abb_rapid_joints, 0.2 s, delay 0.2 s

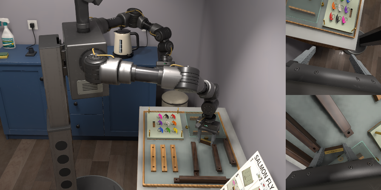R joints 90 27 -127 72 -54 10 -85, 596 -313 850, 0 0 -100, -69 72 -1, 60. L joints 93 33 -106 95 -56 19 50, 527 148 973, -12 -43 -90, -96 27 0, 110. Torso joints 795. Base. Camera -81 -1517 1850, 24 84 -48, 96 -26 1
T_ROB_R: MoveAbsJ [90.0,26.9,-127.1,72.4,-54.1,10.2,-85.0], vmax, fine, tool0;
T_ROB_R: g_MoveTo 59.6;
T_ROB_L: MoveAbsJ [93.1,33.2,-106.0,95.1,-55.7,19.0,49.9], vmax, fine, tool0;
T_ROB_L: g_MoveTo 110.0;
Set_torso [795.4];
Set_base [0.0,0.0,0.0];

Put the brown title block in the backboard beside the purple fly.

T_ROB_R: MoveAbsJ [90.4,27.0,-127.0,72.8,-54.4,10.3,-84.9], vmax, fine, tool0;
T_ROB_R: g_MoveTo 49.2;
